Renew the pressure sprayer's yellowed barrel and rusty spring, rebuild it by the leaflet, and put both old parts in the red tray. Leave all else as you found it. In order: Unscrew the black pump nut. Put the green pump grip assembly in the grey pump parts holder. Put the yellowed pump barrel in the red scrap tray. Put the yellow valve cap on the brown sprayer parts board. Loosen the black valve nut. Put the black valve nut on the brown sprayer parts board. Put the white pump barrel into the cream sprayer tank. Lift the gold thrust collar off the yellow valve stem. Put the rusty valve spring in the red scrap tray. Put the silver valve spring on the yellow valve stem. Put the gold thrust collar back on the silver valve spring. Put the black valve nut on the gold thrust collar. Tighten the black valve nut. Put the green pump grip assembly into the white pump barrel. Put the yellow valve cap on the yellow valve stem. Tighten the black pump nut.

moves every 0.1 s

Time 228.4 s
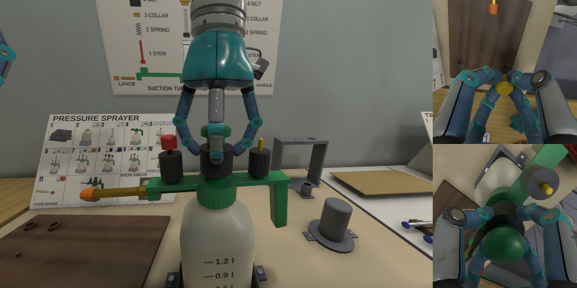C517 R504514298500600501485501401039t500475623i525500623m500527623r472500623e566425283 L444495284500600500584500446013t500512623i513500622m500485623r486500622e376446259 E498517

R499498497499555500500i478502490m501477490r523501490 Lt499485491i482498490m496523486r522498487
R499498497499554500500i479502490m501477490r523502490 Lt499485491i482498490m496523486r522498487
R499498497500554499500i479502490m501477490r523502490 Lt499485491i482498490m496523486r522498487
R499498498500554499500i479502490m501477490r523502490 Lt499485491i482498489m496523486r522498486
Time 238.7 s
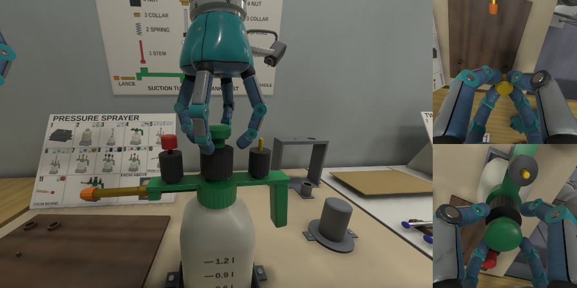C517 R504510297500600500477500403052t500468623i532500624m500533623r468500623e568425283 L444495284500600500584500446013t500512623i513500622m500485623r486500622e376446259 E498517

R500499498500442500500 Lt499485491i483496490m495523486r522496487
R500499499500442501500 Lt499485491i483496490m495523486r522496487
R500499500500443501500e507513508 Lt499485491i483496490m495523486r522496487
R500499499500443501500 Lt499485491i483496490m495523486r522496487
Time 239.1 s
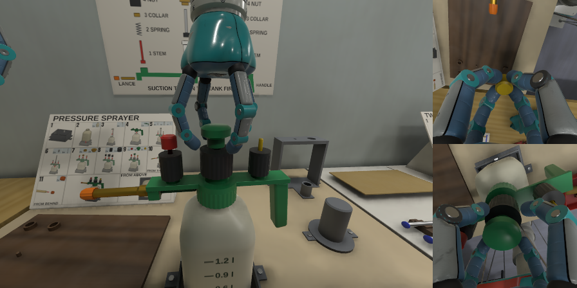C517 R504510297500600500558500418051t500468623i533500623m500533623r468500623e572432287 L444495284500600500584500446013t500512623i513500622m500485623r486500622e376446259 E498517

R499498499501443500500 Lt499485491i483496490m495523486r522496487
R500499499500441500500 Lt499485491i483496490m495523486r522496487
R500499499500442500500 Lt499485491i483496490m495523486r522496487
R500499499500443501500 Lt499485491i483496490m495523486r522496487
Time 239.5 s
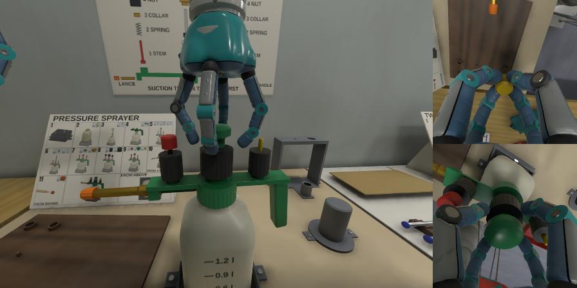C517 R504510297500600500598500480051t500468623i533500623m500533623r468500623e574439291 L444495284500600500584500446013t500512623i513500622m500485623r486500622e376446259 E498517

R500498499500443501500e504512505 Lt499485491i483496490m495523486r522496487
R500499499500442500500 Lt499485491i483496490m495523486r522496487
R500499499500442500500 Lt499485491i483496490m495523486r522496487
R500499499500442500500 Lt499485491i483496490m495523486r522496487
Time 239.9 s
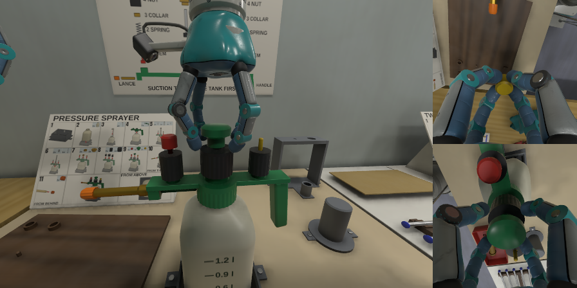C517 R504510297500600500579500561051t500468623i533500623m500533623r468500623e575444293 L444495284500600500584500446013t500512623i513500622m500485623r486500622e376446259 E498517

R500498500500443501500e502511504 Lt499485491i483496490m495523486r522496487
R499499499500442501500 Lt499485491i483496490m495523486r522496487
R500499499500442500500 Lt499485491i483496490m495523486r522496487
R500499499500442500500 Lt499485491i483496490m495523486r522496487
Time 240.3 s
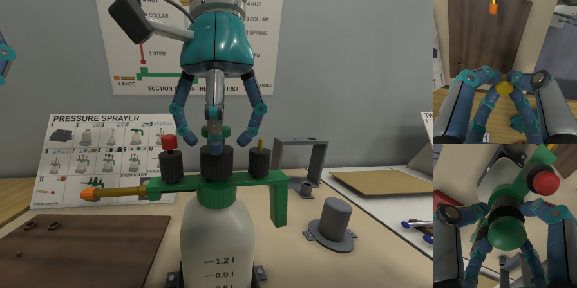C517 R504510297500600500496500600051t500468623i533500623m500533623r468500623e576449295 L444495284500600500584500446013t500512623i513500622m500485623r486500622e376446259 E498517

R500499499500443500500e500507502 Lt499485491i483496490m495523486r522496487
R500499499500442500500 Lt499485491i483496490m495523486r522496487
R500498499500442500500 Lt499485491i483496490m495523486r522496487
R500503499500452500500 Lt499485491i483496490m495523486r522496487
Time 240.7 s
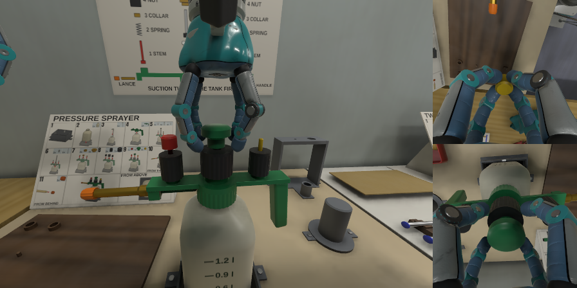C517 R504510297500600500423500564051t500468623i533500623m500533623r468500623e576453296 L444495284500600500584500446013t500512623i513500622m500485623r486500622e376446259 E498517

R500511499500469500500 Lt499485491i483496490m495523486r522496487
R500511499500484500500 Lt499485491i483496490m495523486r522496487
R500506499500494500500 Lt499485491i483496490m495523486r522496487
Lt499485491i483496490m495523486r522496487
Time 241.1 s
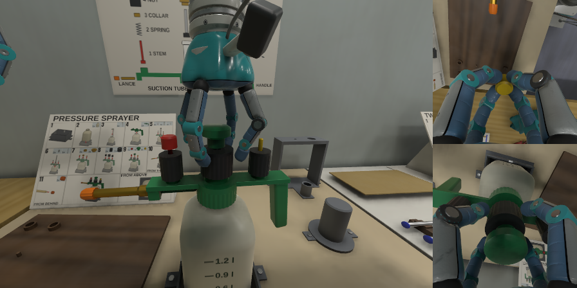C517 R504514297500600500411501546051t500468623i533500623m500533623r468500623e576457297 L444495284500600500584500446013t500512623i513500622m500485623r486500622e376446259 E498517

Lt499485491i483496490m495523486r522496487
Rt500501500i498500500m500499500r501500500 Lt499485491i483496490m495523486r522496487
Rt500505500i494500500m500495500r505500500 Lt499485491i483496490m495523486r522496487
R500498499500502500500t500505500m500495500 Lt499485491i483496490m495523486r522496487
R500498499500506500500t500506500i494500500m500495500r505500500 Lt499485491i483496490m495523486r522496487
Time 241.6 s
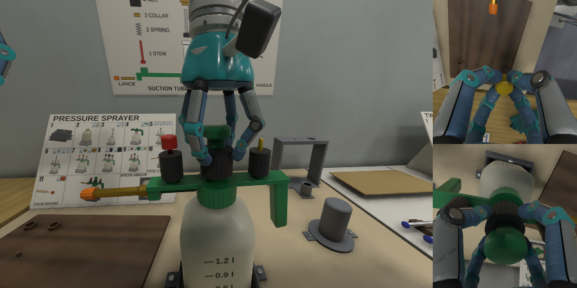C517 R504514297500600500412501547045t500472623i529500623m500530623r470500623e576457297 L444495284500600500584500446013t500512623i513500622m500485623r486500622e376446259 E498517

R500498499500510500500t500505500i494500500m500500499r500500499 Lt499485491i483496490m495523486r522496487
R500499499500523500500t500502499i497500499m500497499r503500499 Lt499485491i483496490m495523486r522496487
R500499499501541500500t500507497i489500496m500487496r512500496e500491498 Lt499485491i483496490m495523486r522496487
R500499500501552500500t500512495i483500492m500480493r519500493 Lt499485491i483496490m495523486r522496487
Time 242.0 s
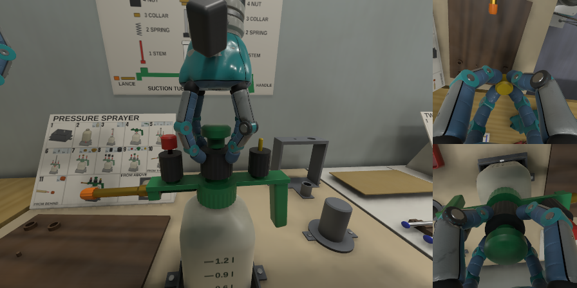C517 R503514297500600500441500581041t500474623i526500623m500529623r472500623e576455297 L444495284500600500584500446013t500512623i513500622m500485623r486500622e376446259 E498517

R501499500500555500500t500512495i482500492m500480493r519500493 Lt499485491i483496490m495523486r522496487
R501498499500556500500t500513494i480500491m500479491r521500492 Lt499485491i483496490m495523486r522496487
R501498499500556500500t500515494i478500490m500477490r523500491 Lt499485491i483496490m495523486r522496487
R502498499500555500500t500515493i477500489m500475489r523500490e500489497 Lt499485491i483496490m495523486r522496487
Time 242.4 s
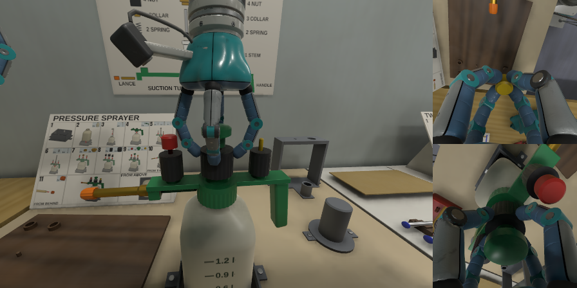C517 R503514297500600500519500598040t500475623i526500623m500528623r472500623e576452296 L444495284500600500584500446013t500512623i513500622m500485623r486500622e376446259 E498517

R502498499500555500500 Lt499485491i483496490m495523486r522496487
R502498499500555499500 Lt499485491i483496490m495523486r522496487
R502498499500556499500 Lt499485491i483496490m495523486r522496487
R502498498500556500500 Lt499485491i483496490m495523486r522496487
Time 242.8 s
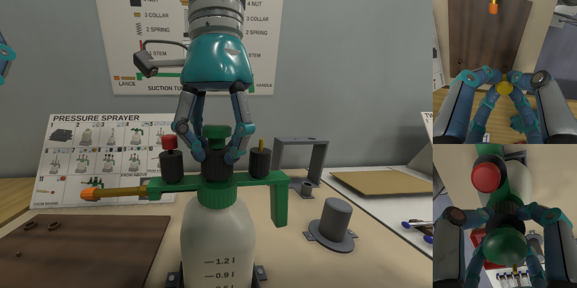C517 R503514298500600500585500553040t500475622i526500623m500528623r473500623e575448294 L444495284500600500584500446013t500512623i513500622m500485623r486500622e376446259 E498517

R503498498500556500500e499486495 Lt499485491i483496490m495523486r522496487
R503498498500556499500 Lt499485491i483496490m495523486r522496487
R502498497500556499500 Lt499485491i483496490m495523486r522496487
R502498497500556500500 Lt499485491i483496490m495523486r522496487
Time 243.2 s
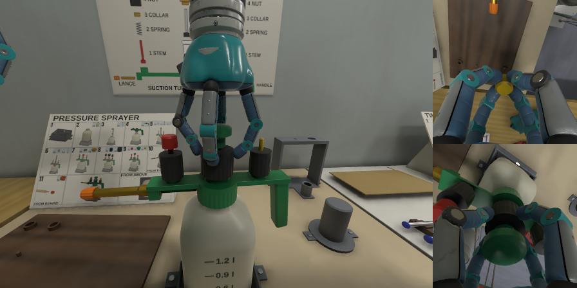C517 R503514298500600500597500474040t500475623i526500623m500528623r473500623e574442293 L444495284500600500584500446013t500512623i513500622m500485623r486500622e376446259 E498517

R502498497499555500500 Lt499485491i483496490m495523486r522496487
R502498497499556499500e495486494 Lt499485491i483496490m495523486r522496487
R501498496500556499500 Lt499485491i483496490m495523486r522496487
R501498496500555499500 Lt499485491i483496490m495523486r522496487
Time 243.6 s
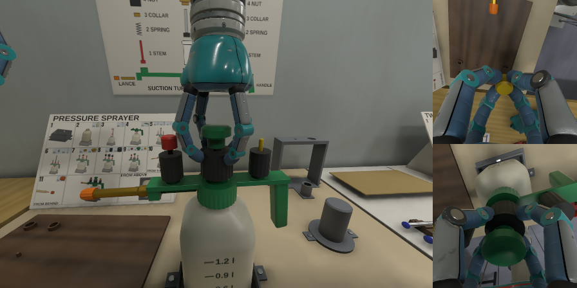C517 R503515298500600501547501412040t500474623i526500623m500528623r472500623e572437290 L444495284500600500584500446013t500512623i513500622m500485623r486500622e376446259 E498517

R501498496500555499500 Lt499485491i483496490m495523486r522496487
R501498497500556499500 Lt499485491i483496490m495523486r522496487
R501498497500556500500e492484490 Lt499485491i483496490m495523486r522496487
R500498497500556500500 Lt499485491i483496490m495523486r522496487
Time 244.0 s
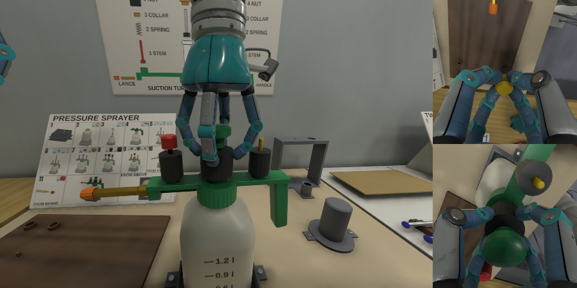C517 R504514298500600501467501405040t500475622i525500623m500528623r472500623e569431287 L444495284500600500584500446013t500512623i513500622m500485623r486500622e376446259 E498517

R500498497499555500500 Lt499485491i483496490m495523486r522496487
R500498498499555500500 Lt499485491i483496490m495523486r522496487
R500498498500555499500 Lt499485491i483496490m495523486r521496487
R500498498500542499500 Lt499485491i483496490m495523486r521496487
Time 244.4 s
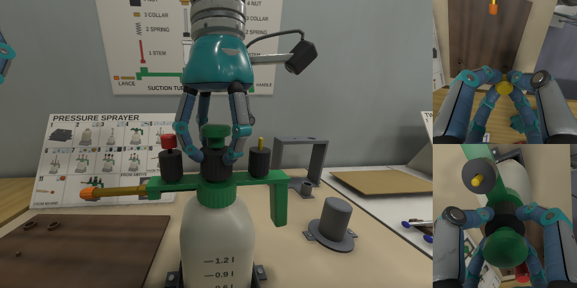C517 R504515298500600500410500457040t500475622i525500623m500528623r472500623e565425282 L444495284500600500584500446013t500512623i513500622m500485623r486500622e376446259 E498517

R500498499500519500500 Lt499485491i483496490m495523486r522496487
Lt499485491i483496490m495523486r522496487
Lt499485491i483496490m495523486r522496487
Rt500514494i479501490m499477490r522501490 Lt499485491i483496490m495523486r521496487
R500497499500499500500t500507497i489501496m500489496r511501496 Lt499485491i483496490m495523486r521496487
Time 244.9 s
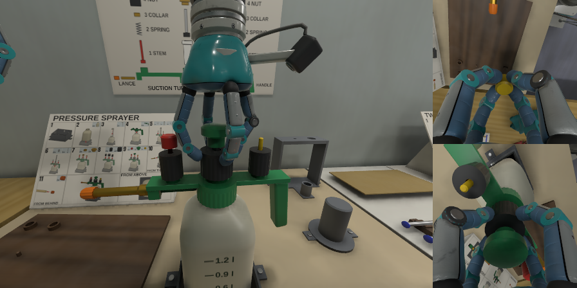C517 R504515298500600500406500465040t500475622i525500623m500528623r472500623e564424281 L444495284500600500584500446013t500512623i513500622m500485623r486500622e376446259 E498517

R500497499500497500500t500499500i500500501m500500501r500500501 Lt499485491i483496490m495523486r522496487
R500492499500491500500t500498500i502500500m500501500r499500500 Lt499485491i483496490m495523486r522496487
R500486499500484500500t500497500i503500500m500502500r498500500 Lt499485491i483496490m495523486r522496487
R500487499500470500500t500497500i503500499m500503499r497500499 Lt499486491i483496490m495523486r521496487
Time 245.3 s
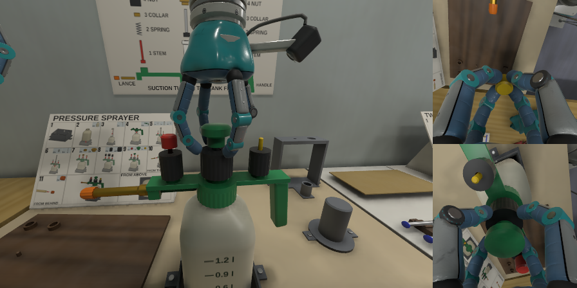C517 R504511297500600500414500449045t500472623i528500623m500530623r470500623e565423282 L444495284500600500584500446013t500512623i513500622m500485623r486500622e376446259 E498517

R500493499500455500500t500497500i505500500 Lt499486491i483496490m495523486r521496487
R500498499500447500500t500497500m500502500r498500500 Lt499486491i483496490m495523486r522496487
R500499499500445500500 Lt499486492i484496491m495523486r522496487
R500499499500444501500 Lt499486492i484495491m495523486r522496487
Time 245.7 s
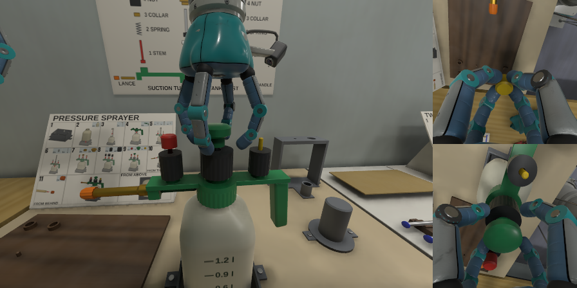C517 R504510297500600500465500407050t500469623i532500623m500532623r468500623e570429286 L444495284500600500584500446014t500512623i513500622m500485623r486500622e376446259 E498517

R500498499500444501500e507512508 Lt499486492i483495491m495523486r521496487
R500499499500444500500 Lt499486492i483495490m495523486r521496487
R500499499500443500500 Lt499486492i483495490m495523486r522496487
R500499499500444501500 Lt499486492i483495490m495523486r522496487
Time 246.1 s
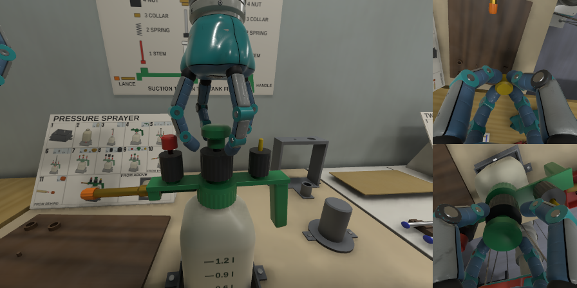C517 R504511297500600500555500416051t500468623i532500623m500533623r468500623e573435289 L444495284500600500584500446014t500512623i513500622m500485623r486500622e376446259 E498517

R500498499500444501500 Lt499486492i483495491m495523486r521496488
R500499499500445500500t500499501 Lt499486492i483495491m495523486r521496488
R500499499500444500500 Lt499486492i483495491m495523486r522496487
R500499499500444501500e503510504 Lt499486492i483495491m495523486r522496487
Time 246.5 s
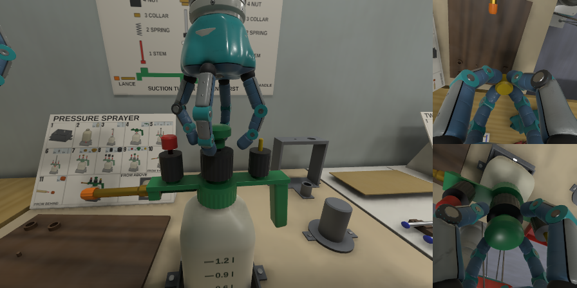C517 R504510297500600500599500484052t500467623i532500623m500533623r468500623e575442292 L444495284500600500584500446014t500512623i513500622m500485623r486500622e376446259 E498517

R500498499500444501500 Lt499486492i483495490m495523486r522496487
R500498499500444500500 Lt499486492i483495490m495523486r521496487
R500499500500444500500 Lt499486492i483495490m495523486r521496487
R500499500500444501500 Lt499486492i483495490m495523486r521496487
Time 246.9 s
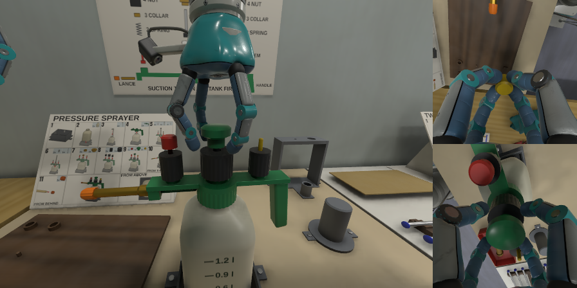C517 R504510298500600500579500561052t500467624i532500623m500533623r468500623e576446294 L444495284500600500584500446014t500512623i513500622m500485623r486500622e376446259 E498517

R500499499500443501500 Lt499486492i483495490m495523486r521496487
R500499498500444500500e500509503 Lt499486492i483495490m495523486r521496487
R499499499500444500500 Lt499486492i483495490m495523486r521496487
R499498499500444500500 Lt499486492i483495490m495523486r521496487
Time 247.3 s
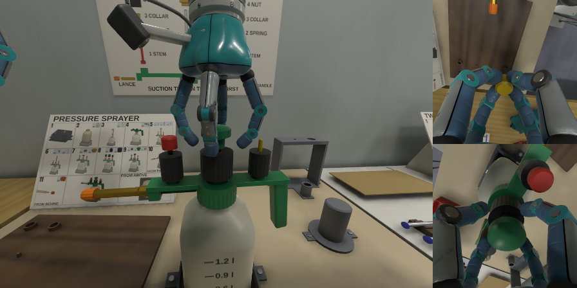C517 R504511297500600499508501600052t500467624i532500623m500533623r468500623e576451296 L444496284500600500584500446014t500512623i513500622m500485623r486500622e376446259 E498517

R500499499500445501500 Lt499486492i483495490m495523486r521496487
R501503499500454501500 Lt499486492i483495490m495523486r521496487
R501511499500468500500 Lt499486492i483495490m495523486r521496487
R500511499501483500500 Lt499486492i483495490m495523486r521496487
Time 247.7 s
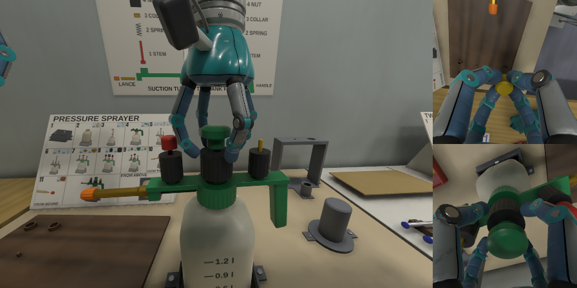C517 R504514297500600499451501587052t500467624i532500623m500533623r468500623e576456297 L444496284500600500584500446014t500512623i513500622m500485623r486500622e376446259 E498517

Lt499486492i483495490m495523486r521496487
R500500499500499500500 Lt499486492i483495490m495523486r521496487
Re499496499 Lt499486492i483495490m495523486r521496487
Lt499486492i483495490m495523486r521496487
